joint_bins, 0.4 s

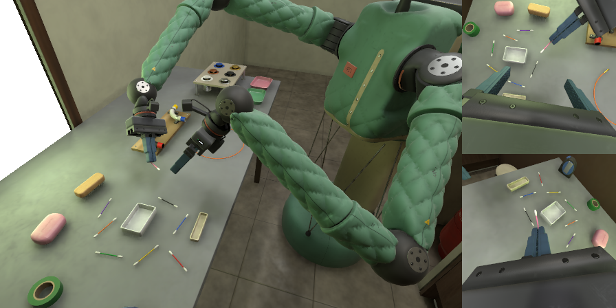R joints 110 18 -131 78 -6 34 -115, 936 68 113, 7 74 -67, 84 32 45, 1. L joints 56 37 -42 111 -130 89 10, 847 159 163, 56 -23 -79, -59 -78 -20, 110. Torso joints 567. Camera 930 700 619, -29 -72 -63, -94 35 2

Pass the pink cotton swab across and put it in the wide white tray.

126 106 126 109 116 122 203 0 123 145 139 132 131 139 147 255 128
